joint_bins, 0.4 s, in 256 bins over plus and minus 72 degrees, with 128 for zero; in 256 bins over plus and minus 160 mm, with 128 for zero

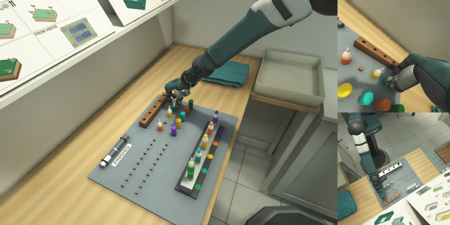R joints 9 60 80 3 0, 738 -97 849, 0 0 -100, 99 -17 0, 4, tips 15 32 124, 16 59 126, 7 43 74. Torso joints 682. Camera 434 451 1383, 38 -62 -68, -87 -49 -4

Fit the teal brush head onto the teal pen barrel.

128 123 130 130 128 0 128 133 127 128 124 127 128 128 125 128
